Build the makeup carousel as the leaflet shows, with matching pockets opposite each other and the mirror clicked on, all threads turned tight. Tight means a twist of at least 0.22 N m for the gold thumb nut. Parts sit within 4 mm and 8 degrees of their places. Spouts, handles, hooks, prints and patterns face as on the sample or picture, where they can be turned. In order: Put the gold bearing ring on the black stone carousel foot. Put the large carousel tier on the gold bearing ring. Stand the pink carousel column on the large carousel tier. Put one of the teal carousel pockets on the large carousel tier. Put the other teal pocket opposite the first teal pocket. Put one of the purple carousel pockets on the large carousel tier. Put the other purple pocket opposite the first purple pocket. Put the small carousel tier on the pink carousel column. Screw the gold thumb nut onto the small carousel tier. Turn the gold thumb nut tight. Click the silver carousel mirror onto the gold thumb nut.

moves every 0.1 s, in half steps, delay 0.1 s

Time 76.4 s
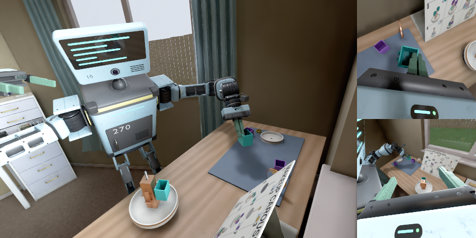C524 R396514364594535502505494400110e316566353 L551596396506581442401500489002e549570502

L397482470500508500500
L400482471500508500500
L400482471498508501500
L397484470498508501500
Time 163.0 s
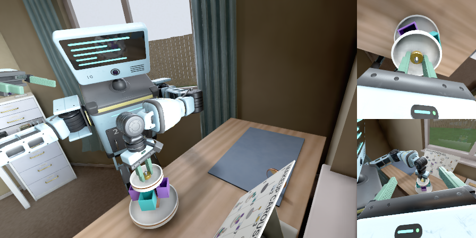C524 R396514364594535502505494400110e316566353 L458605360503600501434502425031e507557417

L501502502501606502500
L501502502503610500500
L501502502503610500500
L500502500503608500500
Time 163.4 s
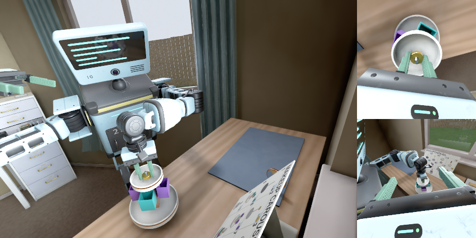C524 R396514364594535502505494400110e316566353 L458605360502600500400502494031e508558417

L500502500504610499500
L501502502504610499500
L501502502504610499500
L501502502503606500500
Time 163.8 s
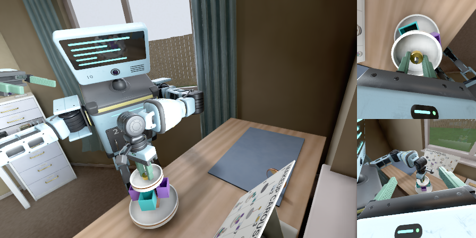C524 R396514364594535502505494400110e316566353 L458605360502600500427502569031e508559417

L498506501503582500500
L500512503503554500500
L500516503503542500500
L500522503503540498500
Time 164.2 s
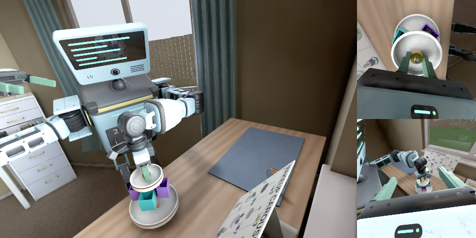C524 R396514364594535502505494400110e316566353 L458605360502600500467501594031e508559417

L500526503503540498500
L500530503503538500500
L500530503503538500500
L500532503504540499500
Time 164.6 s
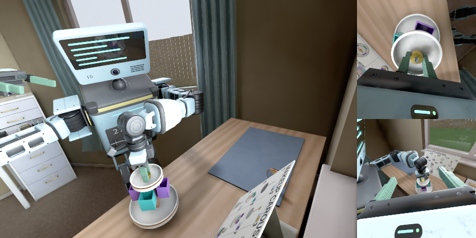C524 R396514364594535502505494400110e316566353 L458605360502600500494500600031e508559417

L500532503504540499500
L500532503502540499500
L500532503502542499500
L500530503504542499500
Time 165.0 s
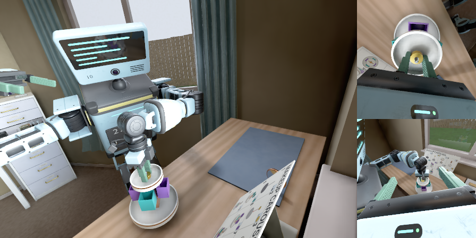C524 R396514364594535502505494400110e316566353 L458605360502600500522500598031e508559417

L500530503504542499500
L500530503503544500500
L500530503503546500500
L500530503503546500500
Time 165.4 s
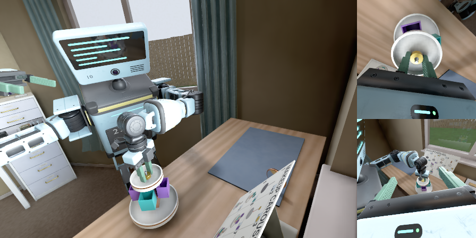C524 R396514364594535502505494400110e316566353 L458605360502600500547499588031e507559417

L500530503503542498500
L501530502503538498500
L501530502503526500500
L501528502503514500500
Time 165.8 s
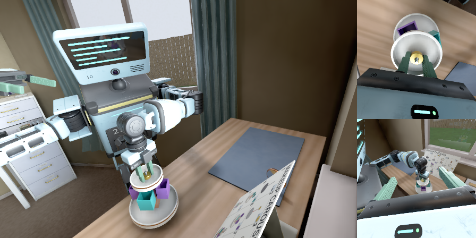C524 R396514365594535502505494400110e316566353 L458605360502600500564499576031e507559417

hold
hold
L501514502
L501504502502506499514
L501500502
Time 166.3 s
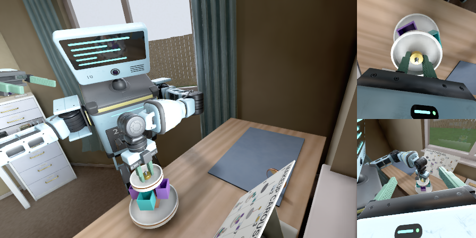C524 R396514364594535502505494400110e316566353 L458605360502600500566499575034e508559417

hold
hold
hold
hold
L500500500500462500500
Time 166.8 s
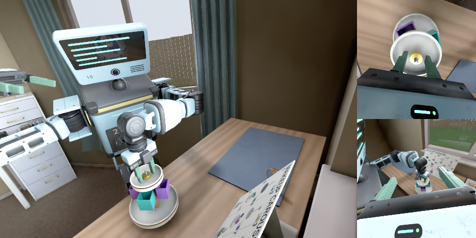C524 R396514364594535502505494400110e316566353 L458605360503600501567498574045e507559417

L500498500500424500500
L500498500500408500500e501492502
L498498501500408500500
L500496500499408498500
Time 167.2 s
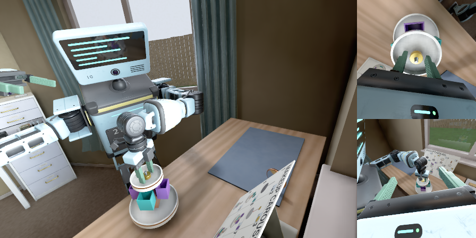C524 R396514364594535502505494400110e316566353 L458605360502600501520498598045e507558417

L500496500499408498500
L498498501497408500500
L498500501498408501500
L500498500498406501500
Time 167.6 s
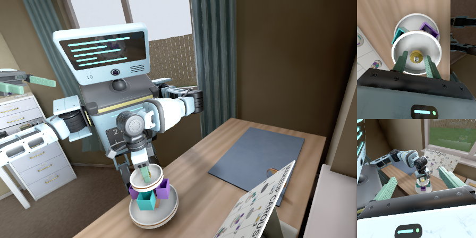C524 R396514364594535502505494400110e316566353 L458604360503600501454501589045e507557417

L500494500500412500500
L500476500500444500500
L504458499
L530452501494490499500
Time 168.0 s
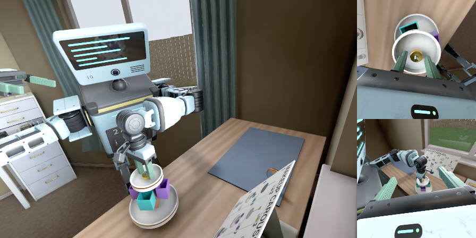C524 R396514364594535502505494400110e316566353 L458601360502600501417501555045e507555418

L558460502491486501500
L586482503487480502500
L602504501485476503500
L608516503484474502500
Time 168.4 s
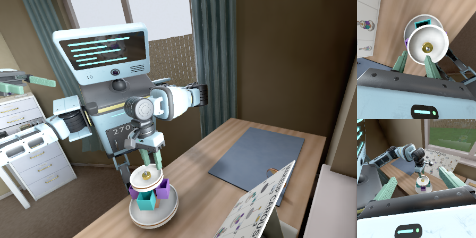C524 R396514364594535502505494400110e316566353 L472594361501600493411504545045e519553426

L608516503482474503492
L607516502482474503500
L609514501484474502500
L607514502484474502500e546510561
